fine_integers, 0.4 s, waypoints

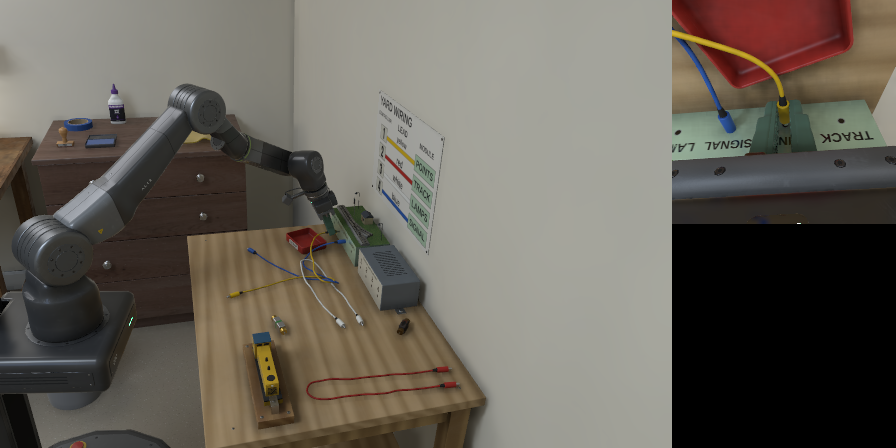R 662 441 40, 34 6 -94, -19 98 0, 10. Base. Camera 533 -1015 815, 9 88 -46, 100 -8 4
66248,44067,4030,-2740,27784,440,1037,0,0,0

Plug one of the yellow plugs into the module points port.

67454,44256,4072,-2739,27779,438,0,-19,-6,4
